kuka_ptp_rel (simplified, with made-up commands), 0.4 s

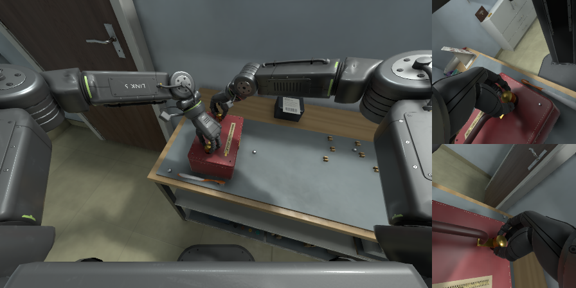R joints 103 24 -114 86 93 -37 17, 591 -13 900, 0 0 -100, 68 73 0, 20, tips 12 22 104, 21 55 105, 4 54 104, -8 34 53, -18 33 48. L joints 100 30 -108 96 -46 62 105, 437 24 899, 0 0 -100, 57 82 0, 18, tips 12 -23 104, 22 -55 106, 3 -52 105, -8 -34 51, -18 -34 46. Torso joints 644. Base. Head 0 52. Camera 130 0 1307, 61 0 -79, 0 -100 0

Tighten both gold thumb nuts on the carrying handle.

R: PTP_REL {A1 -12.45, A2 -4.94, A3 18.78, A4 -20.56, A5 19.23, A6 -24.49, A7 -57.18}
R: GRIP(16.1)
R: SET_thumb({thumb_x 1.0, thumb_y 5.3, thumb_z -0.9})
R: SET_index({index_x -1.0, index_y -1.1, index_z 0.0})
R: SET_middle({middle_x 1.2, middle_y -0.4, middle_z 0.1})
R: SET_ring({ring_x 0.0, ring_y 0.0, ring_z 1.9})
R: SET_little({little_x -0.3, little_y 0.0, little_z 1.6})
L: PTP_REL {A1 14.24, A2 1.95, A3 -16.55, A4 14.87, A5 -14.48, A6 -28.92, A7 44.47}
L: GRIP(15.5)
L: SET_thumb({thumb_x -0.3, thumb_y -2.9, thumb_z 0.0})
L: SET_index({index_x -1.6, index_y 3.6, index_z -1.1})
L: SET_middle({middle_x 2.2, middle_y -0.7, middle_z -0.1})
L: SET_ring({ring_x 0.0, ring_y 0.0, ring_z 3.9})
L: SET_little({little_x -0.4, little_y 1.3, little_z 3.5})
SET_torso({t1 1.0})
